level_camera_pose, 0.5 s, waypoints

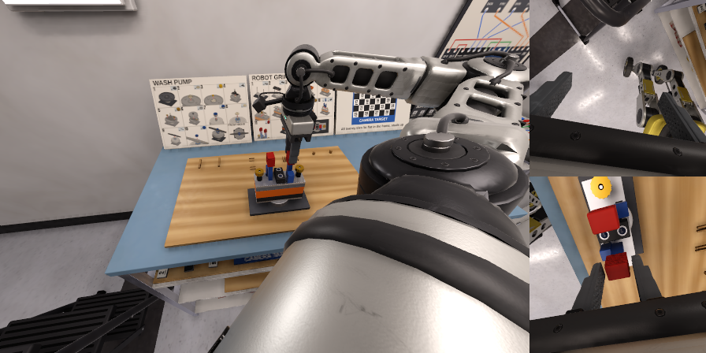R 72 296 385, 0 100 0, -13 0 99, 36. L -423 117 -207, 0 100 0, 63 0 77, 110. Base. Head -51 45. Camera 505, 0 70 71, 100 0 0
R518574346500600500487500599036 L394529198500600500563500577110 B500500500 E500500

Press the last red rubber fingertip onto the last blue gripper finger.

R538565346500600500514500599110
